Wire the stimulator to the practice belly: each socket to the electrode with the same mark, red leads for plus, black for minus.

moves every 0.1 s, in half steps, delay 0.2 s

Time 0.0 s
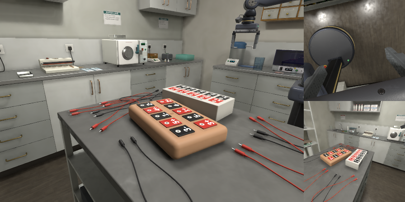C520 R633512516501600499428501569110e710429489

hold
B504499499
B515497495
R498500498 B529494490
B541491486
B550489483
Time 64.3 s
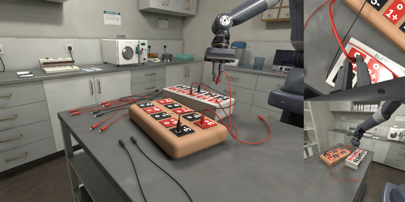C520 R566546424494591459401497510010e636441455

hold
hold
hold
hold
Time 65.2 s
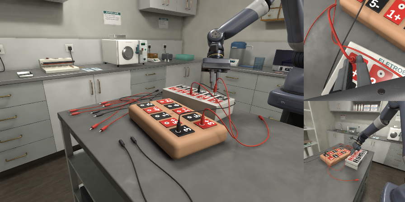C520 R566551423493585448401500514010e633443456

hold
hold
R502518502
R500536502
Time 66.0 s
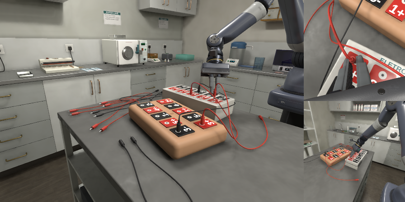C520 R566556424493585448401500514010e630446456

R500508500
R500510500
R502516500
R502518502
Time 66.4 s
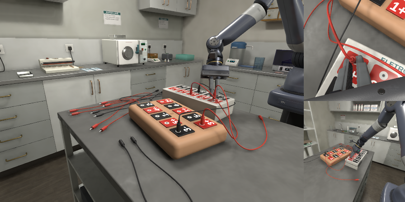C520 R566558423493585447401500514010e628447456

R502520502
R502522502
R502520500
hold
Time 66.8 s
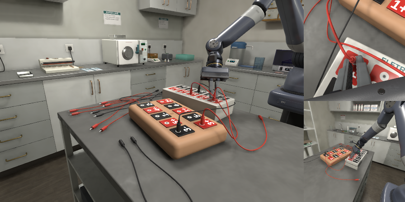C520 R566561423492584446401500514010e627448457

hold
R502508502
R502502502
R502498502
R502496502
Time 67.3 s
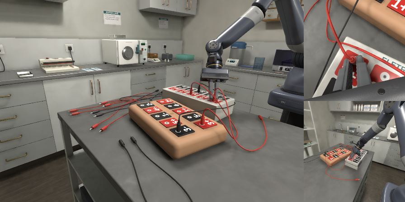C520 R566561423493584446401500514010e627448456

hold
hold
R502496502500498500518
hold
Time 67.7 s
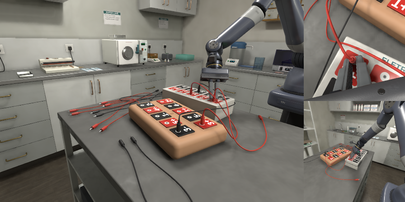C520 R566561423493585447401500514010e627448456

hold
hold
hold
hold
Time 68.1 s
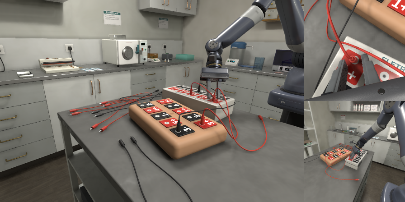C520 R566561424493585447401500513028e627448456

R502492504
R503482510
R509470517
R521462518
R533462513508502497500
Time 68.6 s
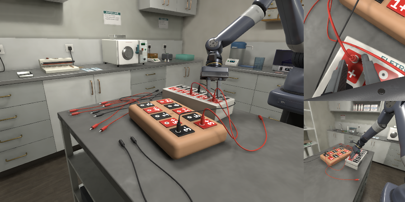C520 R566558425493585447401500513028e629446457

R544470500525504494500
R553480488535504493500
R556486483537504491500
R556490483535504491500
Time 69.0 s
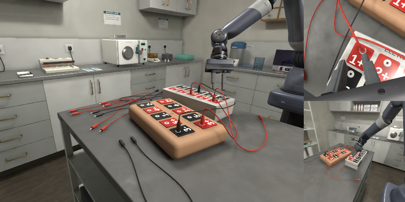C520 R574551426495590458401501515028e640439454

R554492480535504491500
R556494479537504491500
R554496478537504491500
R554496478535504491500
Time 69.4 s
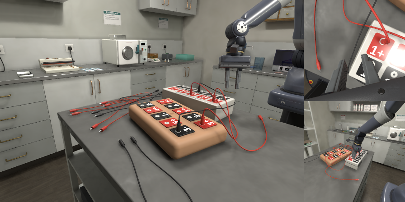C520 R586549422501599484402503518028e649435447

R554498478535504491500
R554500476537504491500
R552504476537504491500
R552508476535506491500
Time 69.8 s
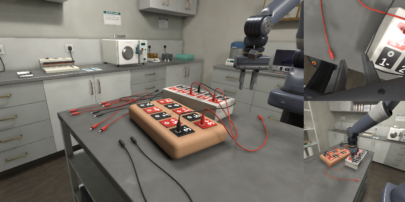C520 R598548417507599512402504522028e651435439

R550516478535506489500
R546524480535504489500
R540532483535504491500
R531540487535504491500
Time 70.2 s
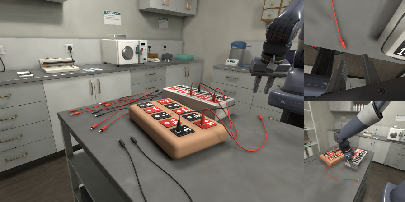C520 R609551412515591538404504526028e648441427

R521550490537504491500
R510554495537504491500
R504554498535504491500
R500550500535504491500
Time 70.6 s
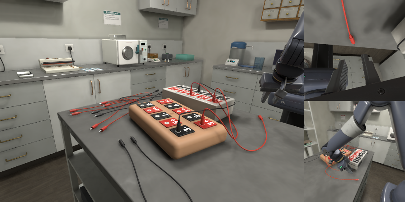C520 R615561409521576562405503530028e640454411

R500540500535504491500
R502524498527502494500
R502510500
hold
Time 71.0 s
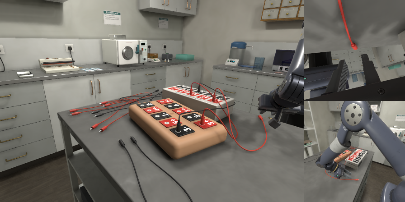C520 R615571409528555578406501533028e633471400

hold
hold
R500498502
R498498504
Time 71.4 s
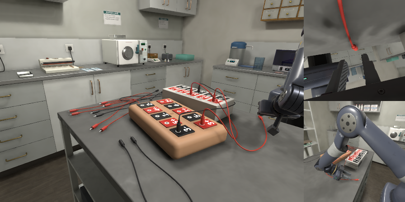C520 R615571408528553580406500533028e633472400

hold
hold
hold
R511504531500498500500
R521510558500494500500
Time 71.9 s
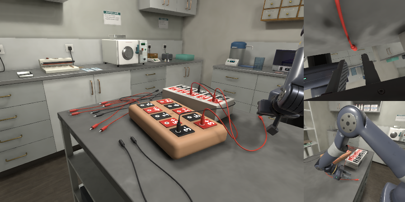C520 R615571409528553580406500533028e633472400

R521516558500492500500
R514520543500492500500
R510526529500494500500
R506530519
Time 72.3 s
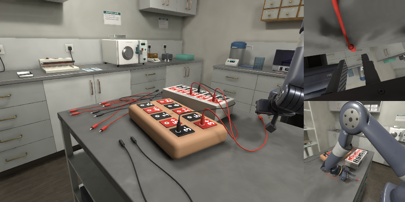C520 R619575420524553581404500528028e633469402

R503526510
R502518504
hold
R500504500500500500472
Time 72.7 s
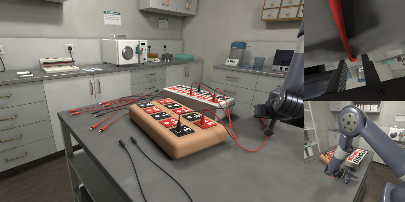C520 R619580422523553582404500527028e631472401

hold
hold
hold
hold
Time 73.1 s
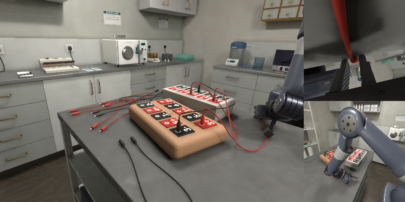C520 R620580422524552582404501527011e631473401

hold
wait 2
R486486497
R475464490496500502500
R465440483484498503500
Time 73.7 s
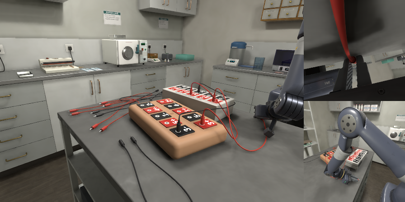C520 R619579421523552582404500527010e631472401

R458426478472494502500
R454420478468494503500
R454420478468494503500
R452420478466494503500
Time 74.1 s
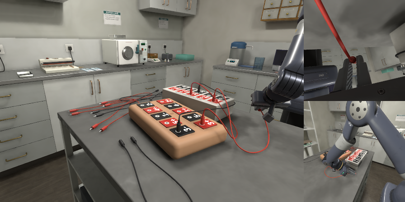C520 R609564416520567572403503524010e636458411

R452422478466494503500
R450424478468494503500
R446426477467494505500
R435434481465494505500
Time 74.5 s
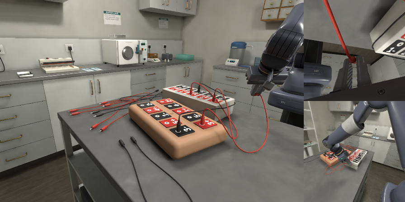C520 R598547411515583553402507518010e642446422

R427444486466494503500
R419456489466494503500
R412466493466494503500
R408480496466494503500
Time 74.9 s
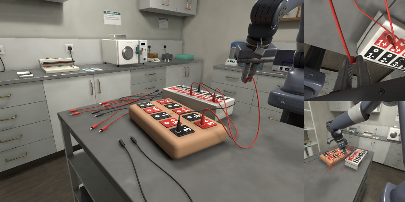C520 R582535407511595530401508512010e641443430

R404492500465494505500
R404498502465494505500
R403504504467494505500
R404512502465494505500
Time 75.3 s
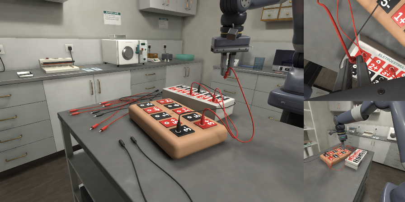C520 R561532406508600505400508506010e631448435

R406520500465494505500
R410532497466494503500
R418548493466494503500
R433564488465494505500
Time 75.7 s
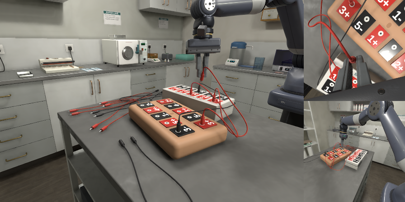C520 R538538406506597476400506498010e617461440

R447574486465494505500
R461570485466494503500
R475554488468496503500
R489528493480498502500
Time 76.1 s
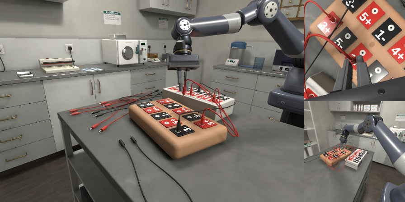C520 R527551403505589455400502493010e605477444

hold
hold
R504500498500500500500
R504502498
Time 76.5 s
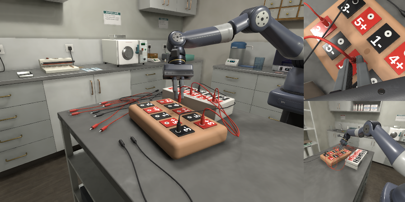C520 R525555402504585447400500493010e603481446

R504514496
R504524494
R504522496
R504514500
